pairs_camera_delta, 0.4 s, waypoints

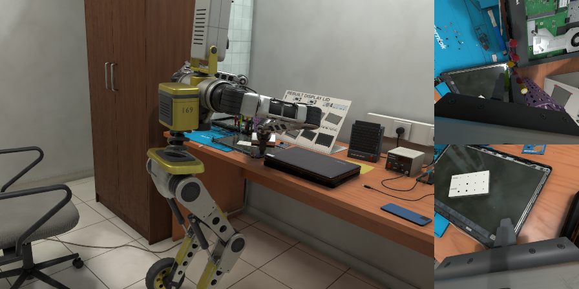R 222 34 1813, 4 56 82, 99 10 -11, 0. L 137 -157 2097, 0 94 33, 94 -12 32, 10. Base. Camera 1320, 4 -96 -29

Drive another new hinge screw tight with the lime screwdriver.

R: position x=+0 y=+2 z=+0 rotation rx=-0.2 ry=+0.0 rz=+0.0 | L: position x=+0 y=+0 z=+0 rotation rx=-0.6 ry=-52.6 rz=-18.6 grip=-10 | base forward=+0 left=+0 turn_left=+0.0
